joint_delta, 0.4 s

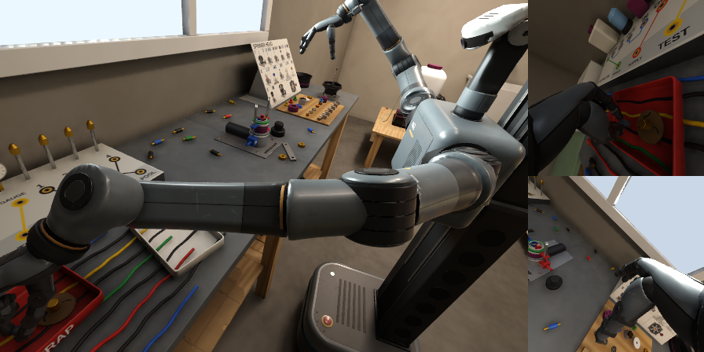R joints 49 101 -8 94 -82 92 -164, 479 -355 295, 0 0 -100, 100 0 0, 96, tips 17 -13 122, 29 106 123, 6 107 125, -18 107 121. L joints 81 72 -98 53 65 -51 45, 686 667 39, -10 36 -93, -81 -57 -13, 0, tips 15 -33 123, 24 -55 123, 6 -45 63, -14 -43 56. Torso joints 498. Base. Camera 365 735 442, 18 -80 -57, -94 -30 13

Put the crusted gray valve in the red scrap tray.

R504497497500498502501500t500500500 L489488500482501507503499t502493498i499507497m500500500r500500500 B500500500
